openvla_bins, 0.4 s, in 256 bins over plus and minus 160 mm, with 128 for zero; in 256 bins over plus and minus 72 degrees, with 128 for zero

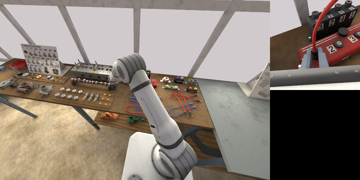R -68 -120 890, 45 -18 88, 84 41 -35, 15. Base. Head 10 50. Camera 673, 0 -64 -76

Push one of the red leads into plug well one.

128 132 132 127 128 128 1 128 128 128 128 128
